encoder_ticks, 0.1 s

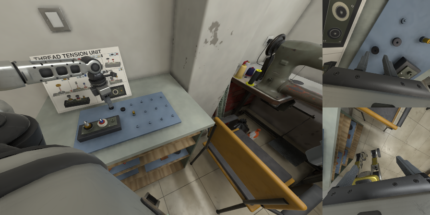R joints 131 57 -96 129 -55 98 -106, 282 -192 295, 0 0 -100, 0 -100 0, 110. L joints 68 91 -81 98 89 -78 -10, 344 507 62, -1 0 -100, -28 -96 0, 38. Torso joints 434. Base. Head 30 45. Camera 111 41 459, 61 35 -71, 50 -87 0
3537,2692,958,3518,1427,3160,840,110,2820,3086,1130,3159,3060,1166,1935,38,434,0,0,2048,2388,2558

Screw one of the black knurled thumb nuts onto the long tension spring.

3537,2693,958,3518,1427,3160,840,110,2811,3076,1123,3145,3053,1185,1943,38,434,0,0,2048,2388,2558
